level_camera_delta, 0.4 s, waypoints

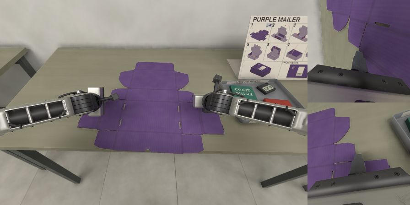R 208 487 429, 0 71 71, 100 0 0, 0. L -223 488 429, 0 71 71, 0 71 -71, 0. Base. Head 0 50. Camera 515, 0 76 65, 100 0 0

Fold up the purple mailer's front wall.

R464478488472500500549 L544474445489500500525 B500500500
